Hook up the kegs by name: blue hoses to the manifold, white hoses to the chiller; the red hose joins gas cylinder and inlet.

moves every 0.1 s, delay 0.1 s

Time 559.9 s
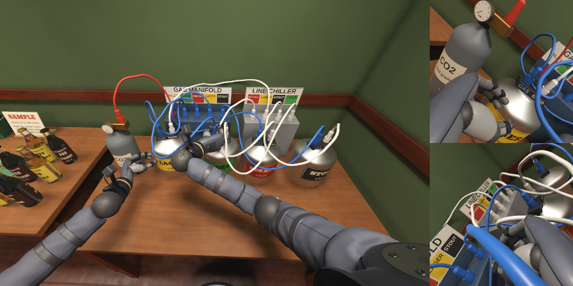C543 R501604385500516599600500500011t515533624i524557626m506559625r490540559l479540553e542618303 L438622357566528570573499432024t515472624i524434625m506434626r490460566l479461560e386609237

Rr500501498
Rm499484492r500501499l500501499
hold
hold
R500499501494500498500t504534484r499501499
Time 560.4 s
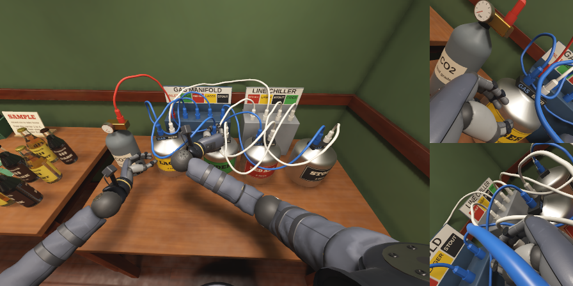C543 R501604385500516599600500500010t515533624i526557626m506559625r490542557l478541551e542618302 L438622357566528570573499432024t515472624i524434625m506434626r490460566l479461560e386609237

R500498503489500495500
R500499503492500496500
R500501502
R499503501
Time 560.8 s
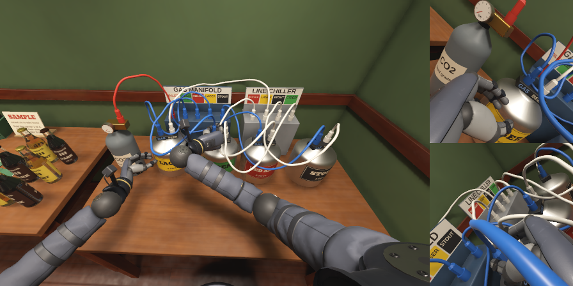C543 R500604386501526597600495500010t516533624i526557626m506559625r490543556l478541551e541616304 L438622357566528570573499432024t515472624i524434625m506434626r490460566l479461560e386609237

R499504501
R499504501
hold
hold
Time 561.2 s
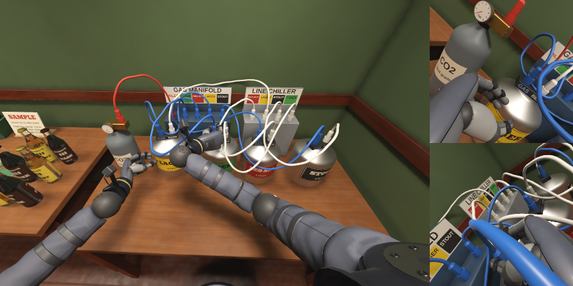C543 R500604386501526597600495500010t516534624i526557626m506559625r489543556l478541551e540616304 L438621357566528570573499432024t515472624i524434625m506434626r490460566l479461560e386609237

R500502501t506545474i493476488m498478488
R500501501499499500500t506547471i492474487m498476487
R500501502496499498500t506548470m498476486
R499501502494500497500i493473486
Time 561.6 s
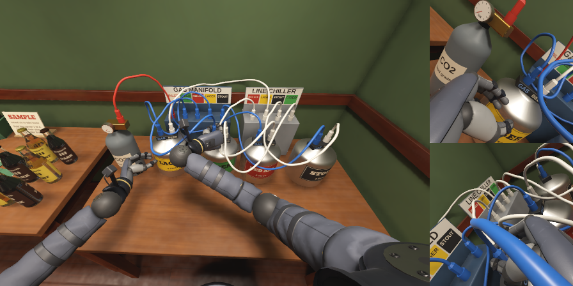C543 R500604386501526597600495500009t516534624i525557626m507559625r489543556l478541551e541616304 L438622357566528570573499432024t515472624i524434625m506434626r490460566l479461560e386609237

R498502502496500498500m498475486
R498504502
R498507501
R498509501
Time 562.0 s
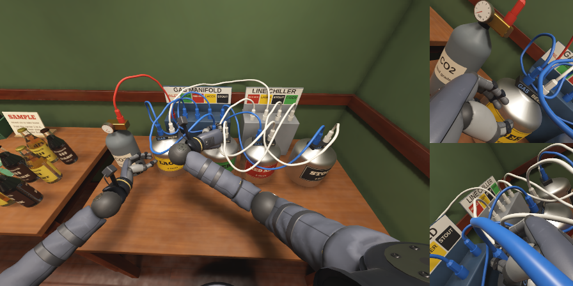C543 R500604387502531595600492500009t516535624i525557626m506559625r489543556l478541551e539615305 L438621357566528570573499432024t515472624i524434625m506434626r490460566l479461560e386610237

R497511502
R497512502
R497512502
hold
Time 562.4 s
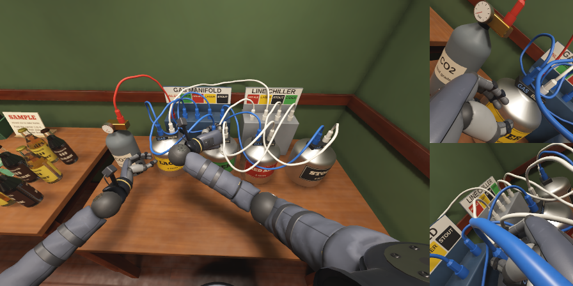C543 R499605387502530595600492500009t517535624i526558626m507560625r489543556l478541551e539616305 L437621358566528570573499432024t515472624i524434625m506434626r490460566l479461560e386610238

hold
hold
R497513503
R497515503
